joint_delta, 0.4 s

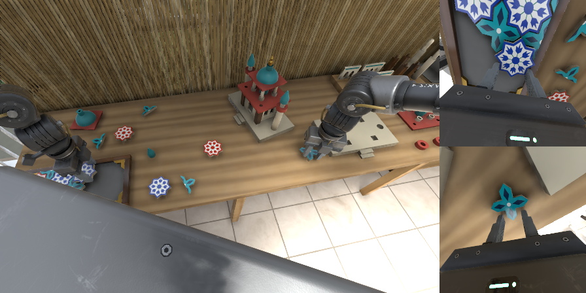R joints 92 18 -123 85 -58 4 -25, 554 -189 33, 0 0 -100, 5 -100 0, 36. L joints 87 91 -116 125 -66 -15 58, 263 515 48, 0 -1 -100, 88 47 -1, 54. Torso joints 719. Base. Head 17 57. Camera 117 21 641, 51 16 -84, 30 -96 0

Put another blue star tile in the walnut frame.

R493496498493505497493500 L489494492491519494498491 B500500500 E500500
